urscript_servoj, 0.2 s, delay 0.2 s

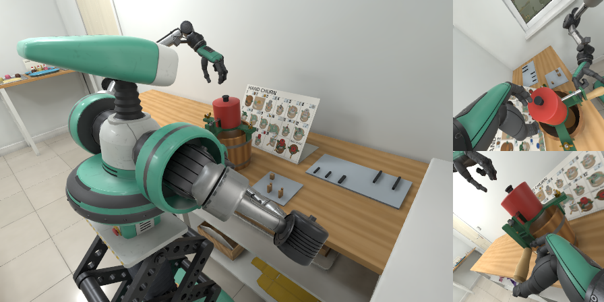R joints 44 50 -75 135 -15 -26 144, 358 93 156, -7 97 -22, 100 7 -1, 63, tips 15 -5 124, 15 102 125, 6 44 67, -10 43 59, -22 41 53. L joints 122 51 -85 83 125 -83 -39, 528 173 383, 4 -2 -100, -22 98 -2, 43, tips 15 -18 124, 23 -75 125, 6 -76 126, -10 -40 66, -22 -39 59. Torso joints 207. Base. Camera -188 -598 669, 59 62 -52, 68 -73 -9
servoj([0.7674, 0.8686, -1.3093, 2.3483, -0.2584, -0.4515, 2.5160]) # right
rq_move(87) # right
set_thumb([0.015, -0.005, 0.124]) # right
set_index([0.015, 0.102, 0.125]) # right
set_middle([0.006, 0.044, 0.067]) # right
set_ring([-0.010, 0.043, 0.059]) # right
set_little([-0.022, 0.041, 0.053]) # right
servoj([2.1213, 0.8863, -1.4814, 1.4442, 2.1874, -1.4412, -0.6885]) # left
rq_move(142) # left
set_thumb([0.015, -0.018, 0.124]) # left
set_index([0.023, -0.075, 0.125]) # left
set_middle([0.006, -0.076, 0.126]) # left
set_ring([-0.010, -0.040, 0.066]) # left
set_little([-0.022, -0.039, 0.059]) # left
set_torso([0.207])
set_base([0.000, 0.000, 0.0000])

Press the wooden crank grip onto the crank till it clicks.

servoj([0.7565, 0.9347, -1.2826, 2.3760, -0.2496, -0.4137, 2.5291]) # right
rq_move(79) # right
set_thumb([0.015, -0.007, 0.124]) # right
set_index([0.015, 0.102, 0.124]) # right
set_middle([0.006, 0.044, 0.073]) # right
set_ring([-0.010, 0.041, 0.065]) # right
set_little([-0.021, 0.039, 0.059]) # right
servoj([2.1425, 0.8606, -1.4663, 1.4038, 2.1922, -1.4758, -0.6806]) # left
rq_move(141) # left
set_middle([0.006, -0.076, 0.125]) # left
set_ring([-0.010, -0.041, 0.066]) # left
set_little([-0.021, -0.039, 0.059]) # left
set_base([0.000, 0.000, -0.0002])
